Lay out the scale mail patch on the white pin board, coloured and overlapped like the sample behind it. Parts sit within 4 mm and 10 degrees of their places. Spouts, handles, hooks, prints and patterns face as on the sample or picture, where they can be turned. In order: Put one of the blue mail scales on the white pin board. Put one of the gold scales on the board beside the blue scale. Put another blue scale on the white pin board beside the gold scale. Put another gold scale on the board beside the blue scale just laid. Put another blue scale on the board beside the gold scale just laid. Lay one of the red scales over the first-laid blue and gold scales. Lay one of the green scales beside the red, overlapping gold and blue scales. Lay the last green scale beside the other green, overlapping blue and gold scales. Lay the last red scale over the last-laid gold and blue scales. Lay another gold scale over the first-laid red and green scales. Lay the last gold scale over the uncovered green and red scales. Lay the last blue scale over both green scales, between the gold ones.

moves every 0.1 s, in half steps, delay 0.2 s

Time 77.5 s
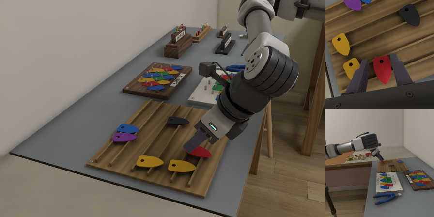C530 R513599381451581532555500584040e562538450

R500512500
R500508500
R500506500
hold
hold
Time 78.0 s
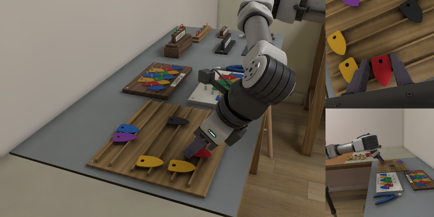C530 R512603381451581532555500584040e561540450

hold
R500498500500502500491
hold
R500500500500500500500
hold
R500496500
R500488500
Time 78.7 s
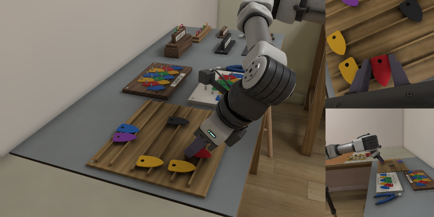C530 R512603381451581532555500583033e561540450

R501478508500500500496
R507470519500498500500
R512466541500496498500
R520468568498494498500
R527476587498492498500
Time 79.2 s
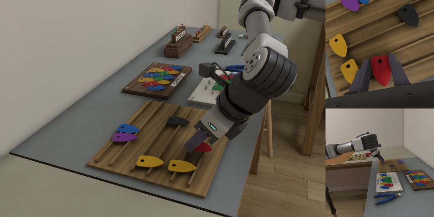C530 R513599383451581532555500584034e563538452

R530484597498492498500
R531488601499492496500
R529492603499492496500
R529494603499492496500
R531500603499492496500
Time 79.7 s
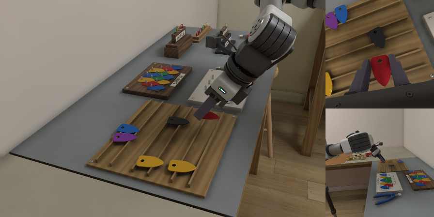C530 R520593405451583527549500587034e583535473

R533502602500492498500
R531506603498494498500
R528510595497494496500
R524516581499494496500
R519520562500494498500
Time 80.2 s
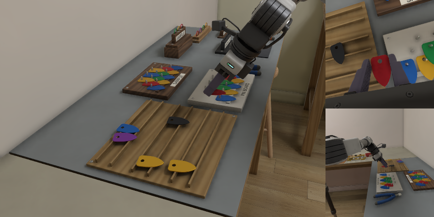C530 R528593431451584523542500591034e613537489

R512522539
R507516519
R501508506
hold
R500500500
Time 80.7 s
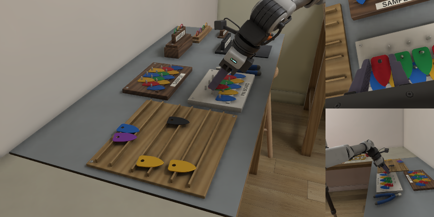C530 R532597446452585520539500592034e630541493

hold
R500504502
R501510504500500498500
R501516504
R500518502
R500516500
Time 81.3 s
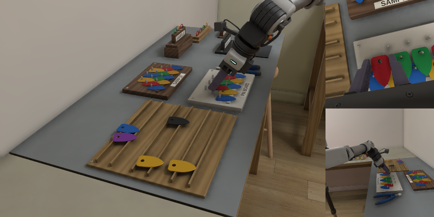C530 R532599446452585520539500592034e630542493

R500510498
R498506498
hold
hold
hold
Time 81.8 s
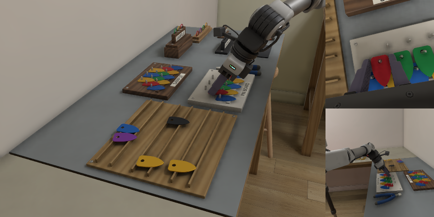C530 R532602446452586520539500592034e629544493

R502500500500500500510
R500500500500500500506
hold
R500500500
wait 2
R500496500
R500488500
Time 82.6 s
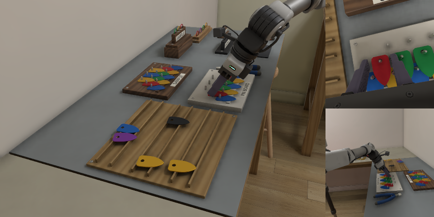C530 R532602446452586520539500592040e629544493

R497478492
R491470479500498500500
R481470456500496502500
R472474431
R462480411502496502500
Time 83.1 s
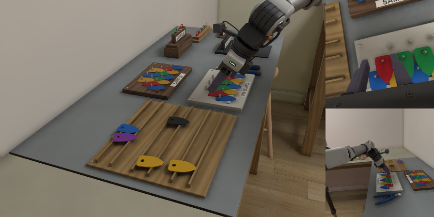C530 R531598444452586520538500592040e628542492

R459486401503494504500
R458492397501494504500e391486458
R458494395501496504500e392484451
R456496395501496504500
R456498395501494504500
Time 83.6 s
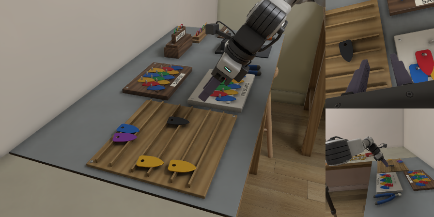C530 R522593422449584519534500594040e604538486

R456502395501494504500
R458504397501494504500
R458506397501494504500
R458508397501494504500
R461512403
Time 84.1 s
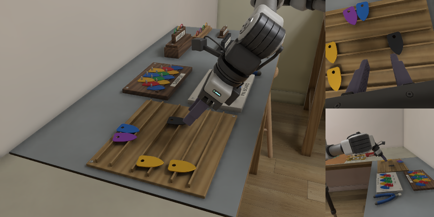C530 R511593394446582517530500595040e577537468

R465514416500496502500
R474516437501496504500
R484518460
R491514477500498502500
hold
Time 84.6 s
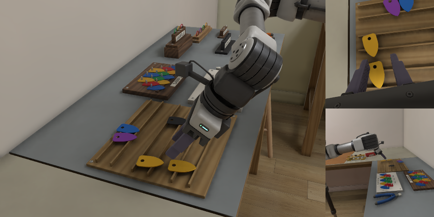C530 R502596371443581516527500596040e561539449

hold
hold
R500510500500494500500
R498520498500490498500
R498522500
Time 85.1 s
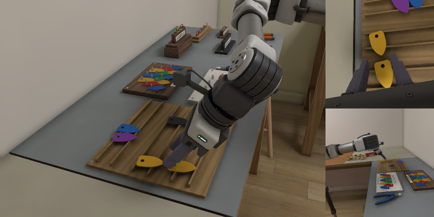C530 R500598369442580515526500597040e559540447

R498516500
R500512500
R500508500
R500506500
hold
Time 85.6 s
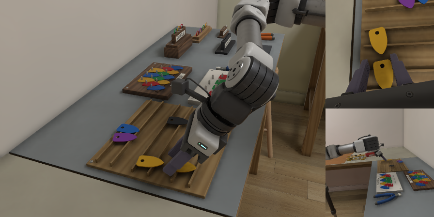C530 R500602368442581513521500598040e559542447

R500500500
hold
R500500500500500500491
R500500500
hold
hold
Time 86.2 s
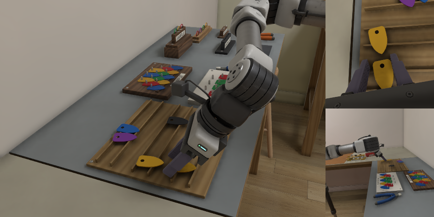C530 R500603368442581513521500598040e559543447

R500498500
R500492500
R501484504500500500496
R505476518
R511470535500502500500
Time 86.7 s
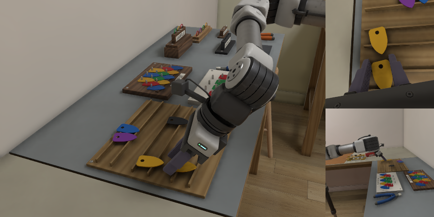C530 R500602368442581513521500598033e559542447

R521470562500504500500
R529476585500504498500
R531482599498504498500
R534486606500506498500
R536490608500506498500
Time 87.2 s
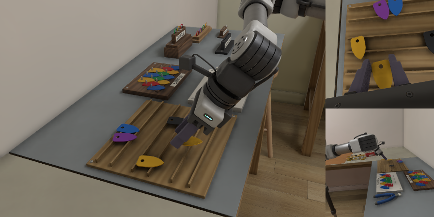C530 R505595383443581514524500597033e567539458

R536490608499506496500e592488575
R534494608499506496500
R535496610500506498500
R535498610500506498500
R536498608
